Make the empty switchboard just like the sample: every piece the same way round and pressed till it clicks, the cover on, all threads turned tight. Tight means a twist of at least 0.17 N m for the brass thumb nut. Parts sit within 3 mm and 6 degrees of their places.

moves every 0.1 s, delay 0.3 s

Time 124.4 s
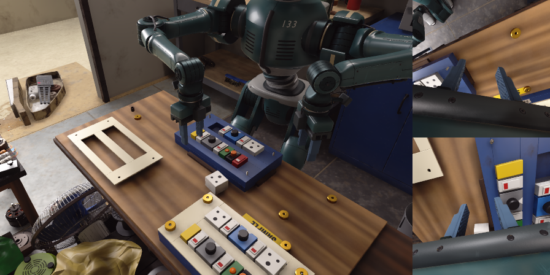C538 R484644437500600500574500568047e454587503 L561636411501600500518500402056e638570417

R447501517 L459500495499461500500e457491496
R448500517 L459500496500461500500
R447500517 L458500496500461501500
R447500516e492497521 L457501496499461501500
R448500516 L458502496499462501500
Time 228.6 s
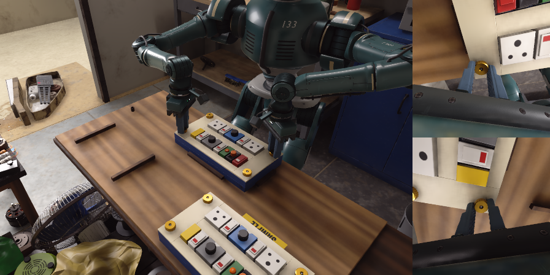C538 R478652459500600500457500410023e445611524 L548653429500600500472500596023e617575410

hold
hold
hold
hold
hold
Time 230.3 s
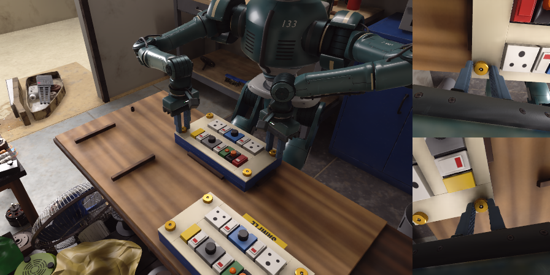C538 R478652459500600500426500433024e445612525 L547653429500600500441500581031e617575410

L501500500500500500487
hold
hold
hold
L500500500500511500500
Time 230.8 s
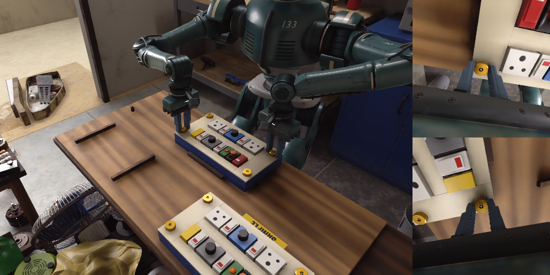C538 R478652459500600500426500433024e445612525 L547653429500600500436500577024e617574410

L500500500500530500492
L500500500500532500500
L500500501500517500500
hold
L500500500500501500500
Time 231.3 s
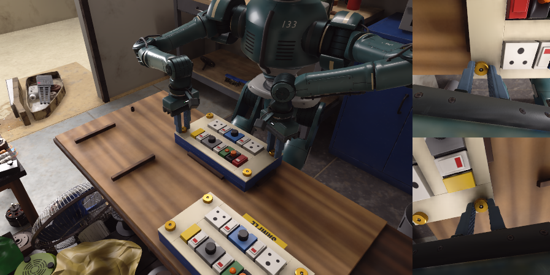C538 R478652459500600500426500433024e445612524 L547653429500600500459500591024e617574410

hold
hold
R500499500500500500510 L500500500500500500510
hold
hold
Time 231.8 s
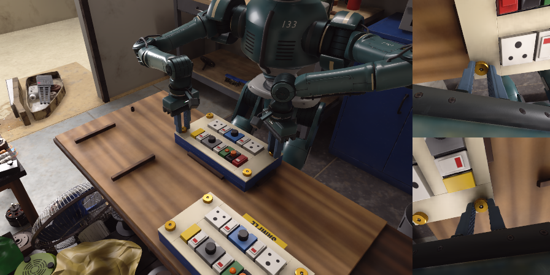C538 R478652459500600500426500433024e445612525 L547653429500600500467500594023e617575410

hold
R500497501500499500500 L500497500
R500491502500496500500 L500491501
R498483509500489500500 L505483498500497500500
R496475521500479500500e489478514 L514475493500493500500e521490506
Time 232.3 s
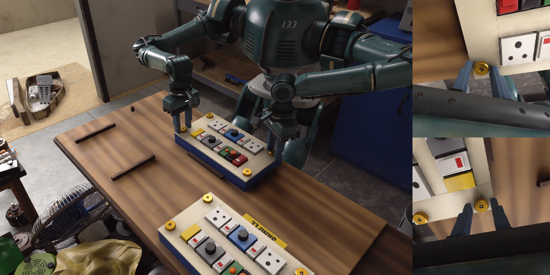C538 R479652459500600500426500433034e445612524 L547653429500600500467500594033e617575410

R494471533500472501500e484469526 L525472488500486500500e533491510
R492473543500469501500e483468537 L535473483500477500500e543496514
R492478546501469500500e487476542 L538477481501474500500e545502517
R492481544501472500500 L535480482501476500500e540505517
R494486535501480500500 L528486485500482499500
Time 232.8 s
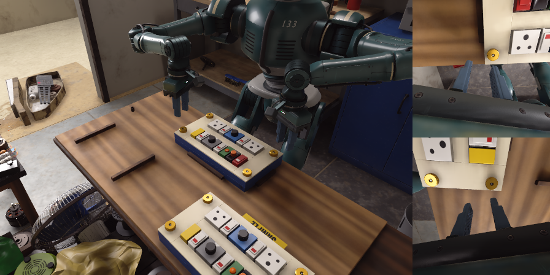C538 R477640470500600499454499411034e441603531 L555641425500600500452500588033e626571412

R496491524501489500500 L518491490500490499500
R498496513 L510495494
R499498504500499500500
hold
hold
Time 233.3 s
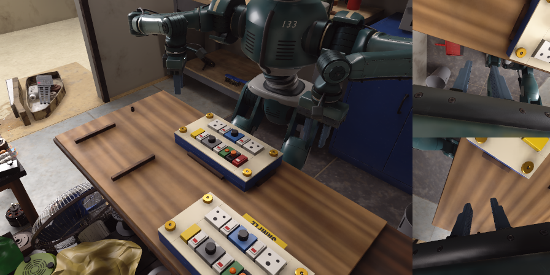C538 R474632489500600500490500400034e437595551 L570632416500600501426499567033e645574420

hold
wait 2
R499501500
hold
R500501500
hold
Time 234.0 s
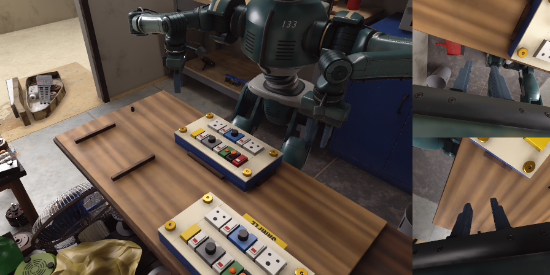C538 R474631490500600500490500400034e437595552 L571632416500600501426500567033e646574420

hold
hold
hold
hold
hold
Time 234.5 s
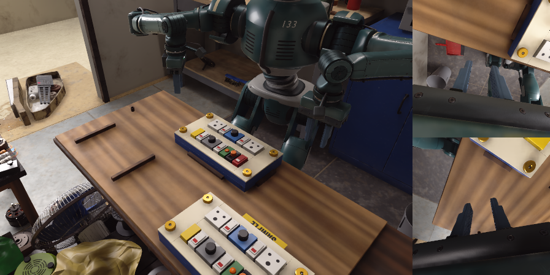C538 R474632490500600500490500400034e437595552 L571632416500600501426500567033e646574420

hold
hold
hold
hold
hold
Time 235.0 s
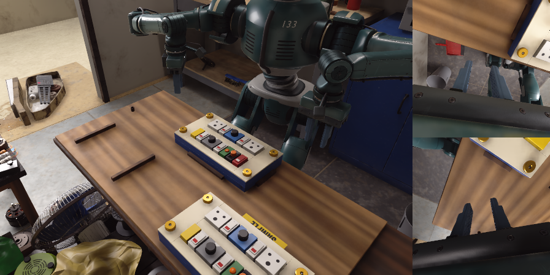C538 R474632490500600500490500400034e437595552 L571632416500600501426500567033e646574420

done
